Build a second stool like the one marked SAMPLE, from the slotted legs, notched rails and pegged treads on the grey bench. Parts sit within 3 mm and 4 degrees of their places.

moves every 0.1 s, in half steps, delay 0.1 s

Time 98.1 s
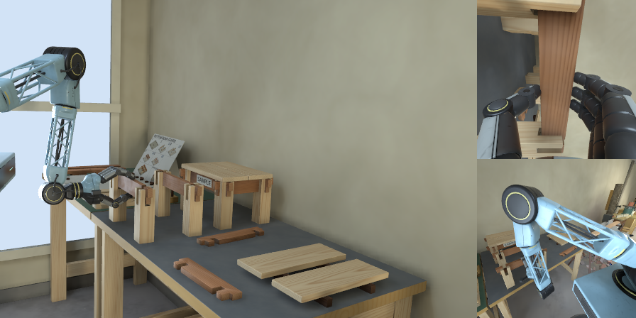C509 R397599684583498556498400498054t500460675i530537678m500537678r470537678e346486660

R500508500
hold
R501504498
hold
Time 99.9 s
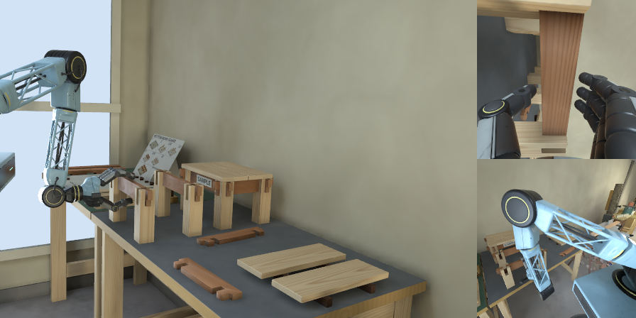C509 R397601684583498556499400498077t500449676i530550678m500550678r470550678e346489661

R479500485e480502507
R459496471497502501500e442494512
R440488460494506506500e430478505
R439478458491514511500e451446488
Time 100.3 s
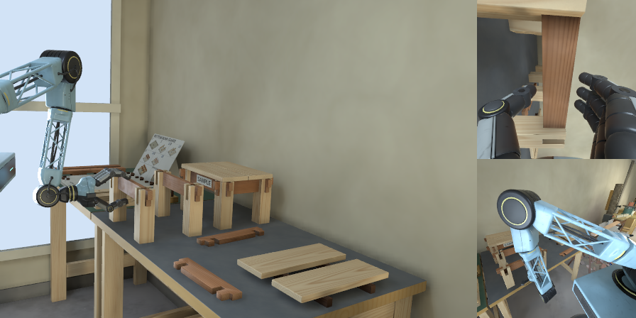C509 R390600679584500555500400500077t500449676i530550678m500550678r470549678e337487663

R458466461485524517500
R481460466480530523500
R501456466478532526500
R517458463478530529500
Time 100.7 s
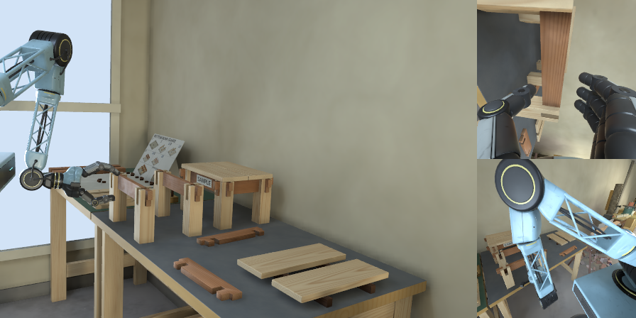C509 R384595672590515541512401509078t500449676i530550678m500550678r470549678e335474657

R538462455477530531500
R556464444478528534500
R572468436479524536500
R590474421482520538500
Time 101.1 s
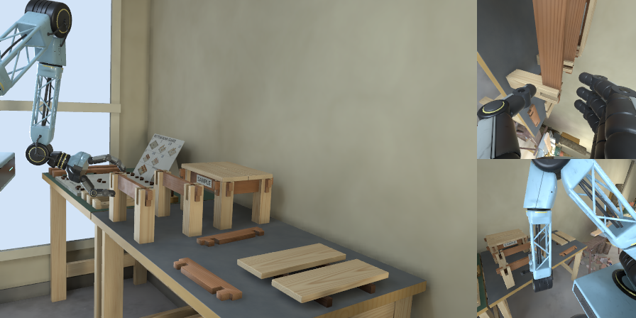C509 R392588662590538520535408519078t500449676i530550678m500550678r470549678e341451638

R603482410484516539500
R610490402486510536500
R613494401489506535500
R609500401493500533500
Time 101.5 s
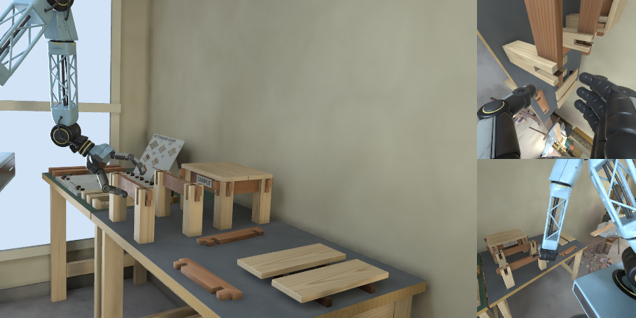C509 R412586644579561507558422524078t500449676i530550678m500550678r470549678e352434614

R607504405495498532500
R602508404495494529500
R601510406496492527500
R599512405497490529500
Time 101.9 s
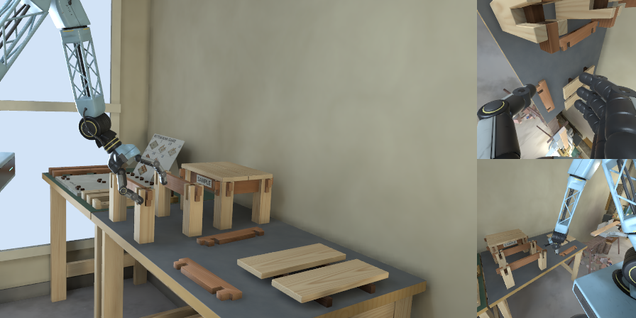C509 R433588626565576505572437529078t500449676i530550678m500550678r470549678e361427595

R601516402498488531500
R603520403498486531500
R601524402496486530500
R598528404495484532500
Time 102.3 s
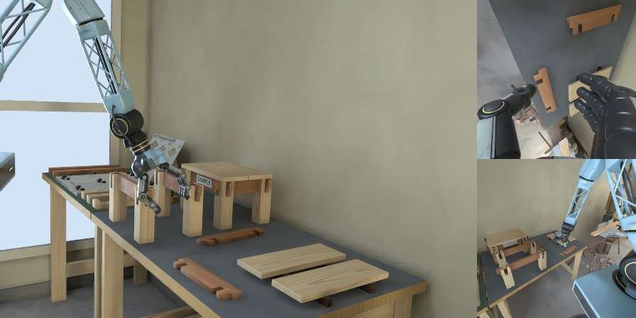C509 R452592607547588508581454537078t500449676i530550678m500550678r470549678e371427582

R594530407495482532500
R592540410494482534500e585560510
R590552409492480534500e599576509
R580572422489480535500e611592493
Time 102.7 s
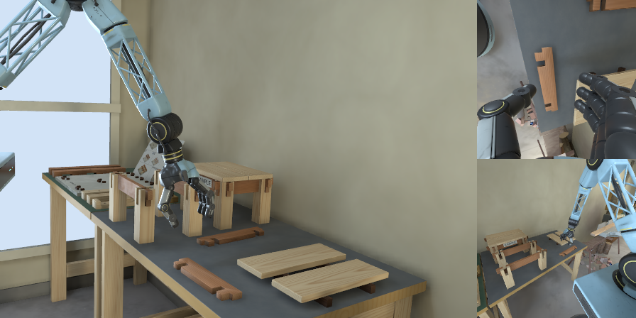C509 R471599588525596509584474548078t500449676i530550678m500550678r470549678e386436580

R568594431488482532500e618602465
R549606448490488524500e605600464
R530600469492492514500e579584479
R511580490e550562497
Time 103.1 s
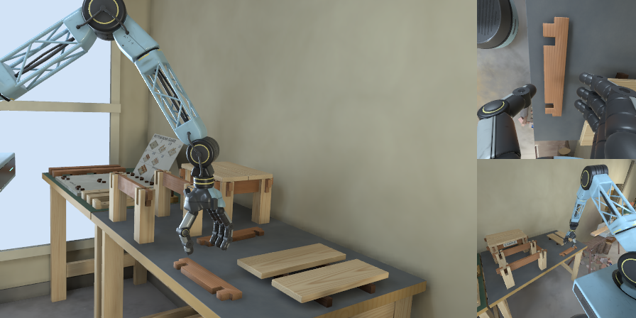C509 R483617575503600503581496559078t500449676i530550678m500550678r470549678e408455576

R503554499500498500500
R500530500
R498512499500500500500
hold
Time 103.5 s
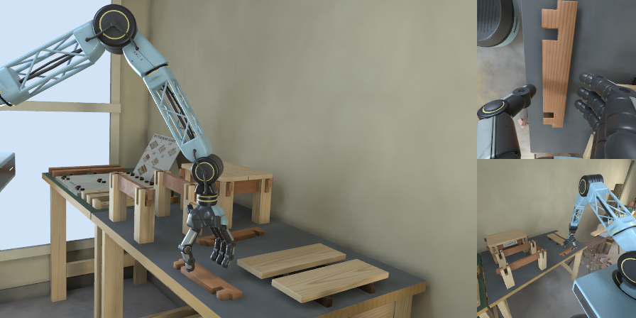C509 R484627574502600502580497560078t500449676i530550678m500550678r470549678e416465575

hold
hold
R500510500
R499522502
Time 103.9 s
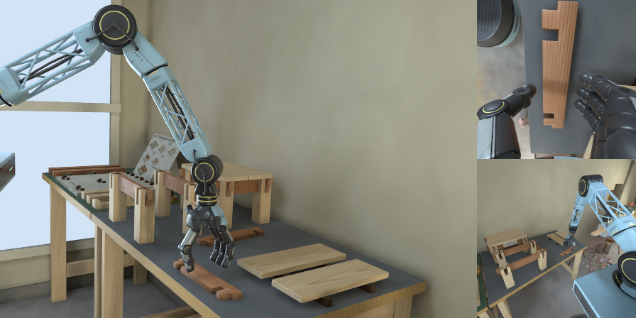C509 R484628574502600502580498560078t500449676i530550678m500550678r470549678e416465575

R499536502
R500540500499500497500
R498538499
R499528502
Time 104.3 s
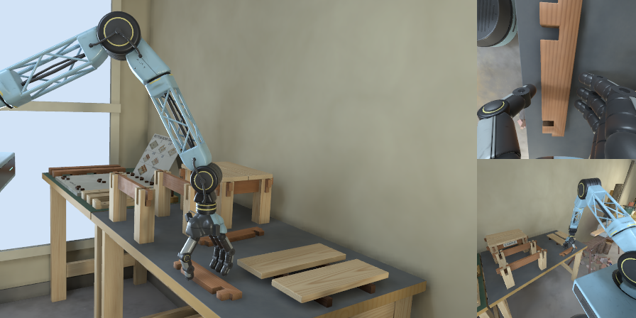C509 R484635574502600502580497560078t500449676i530550678m500550678r470549678e418469576

R500514500
hold
hold
Rt500502500i500498500m500498500r500498500
Rt500505500i500495500m500495500r500495500
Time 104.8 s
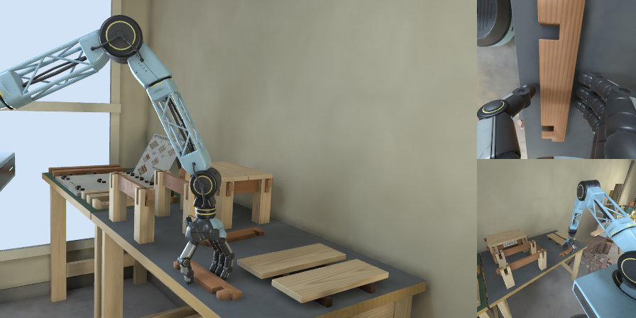C509 R484637574502600501580497560078t500449676i530550678m500550678r470549678e420471576

Rt500509500i500491500m500491500r500491500
Rt500512500i500489500m500489500r500489500
Rt500512500i500488500m500489500r500488500
Rt500512500i500495500m500494500r500495500
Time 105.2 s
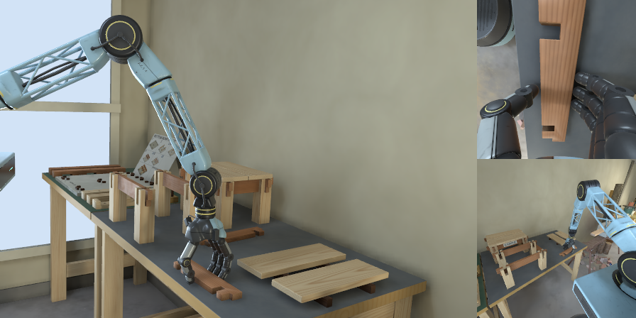C509 R484637574502600501580498560062t500455676i530540678m500541679r470540678e420471576

Rt500501500i500494500m500494500r500494500
Rt500506499i500497499m500497499r500497499
Rt500517496i500491498m500491498r500491498
Rt500528492i500487497m500487497r500487497
R499500502t500531491i500486497m500486497r500486497
R501488503i500485496m500485496r500485496
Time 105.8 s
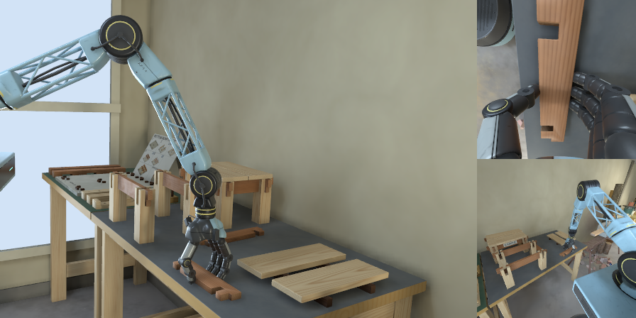C509 R484637574502600501580498560054t500458676i530536678m500536678r470536678e420471576

R502468501
R500438500r500484496
R497414501
R495390501
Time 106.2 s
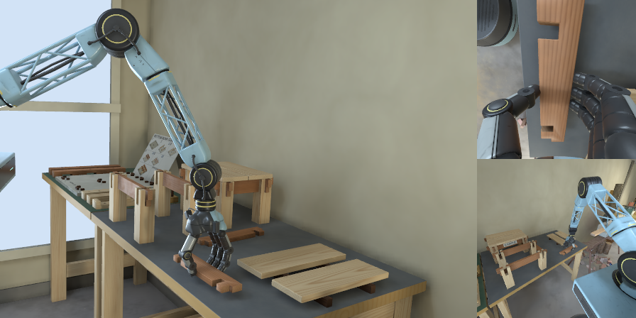C509 R484629574503600502580497560054t500459676i530536678m500536678r470536678e417467576

R494376503500502500500e438422508
R490368501500504500500
R485368505497504501500
R481368505497506501500
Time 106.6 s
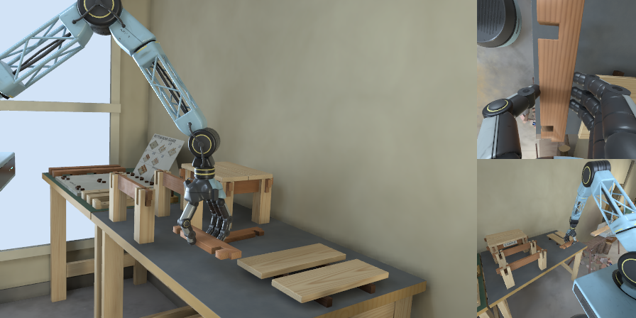C509 R482605575504600502581496559054t500459676i530536678m500536678r470536678e405451576

R476368509498508499500
R469370510497510498500
R464370514497510498500
R458374517495512497500
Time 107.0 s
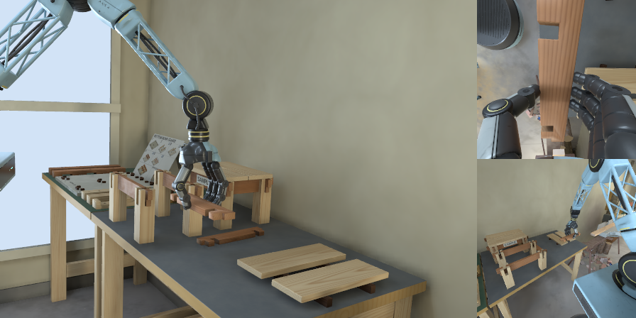C509 R476579577505600500584496555054t500459676i530536678m500536678r470536678e388436576

R454376515496516495500
R445378519495520493500
R443384522493520492500
R446402522493520492500
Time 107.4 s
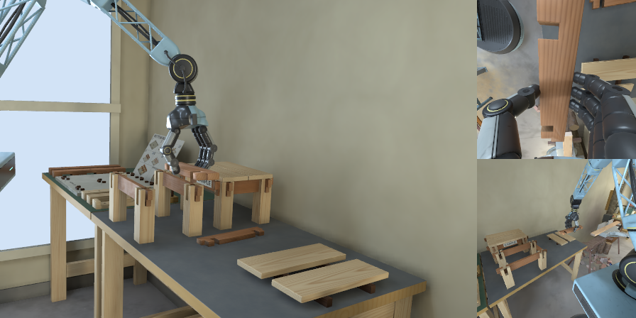C509 R467555580510599497589492545054t500459676i530536678m500536678r470536678e367423575

R455426518493518492500
R470454512496514495500
R482472508497508498500
R494488503498504499500
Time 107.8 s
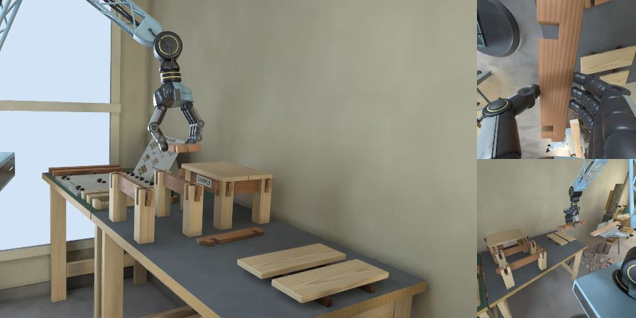C509 R459541583515599492593489535054t500459676i530536678m500536678r470536678e350416572

R497496501
hold
hold
hold
B501500502
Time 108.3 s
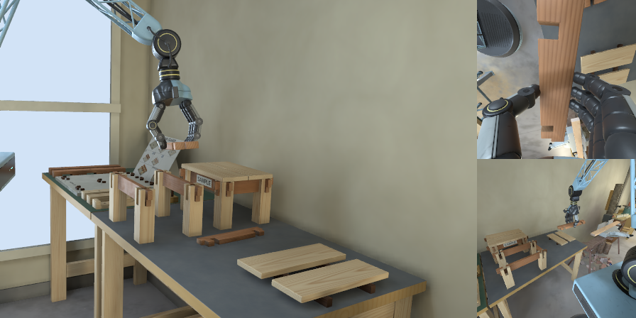C509 R458540583515598491593488534054t500459676i530536678m500536678r470536678e349415571

B506500510
B513500521
R502500504 B521501533
R501500505 B528501544
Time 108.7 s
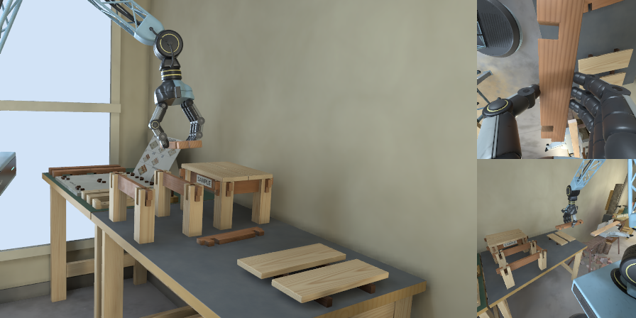C509 R459540590516598492592488538054t500459676i530536678m500536678r470536678e350415573

B535502553
B540502561
R501500503 B545503568
B548503574
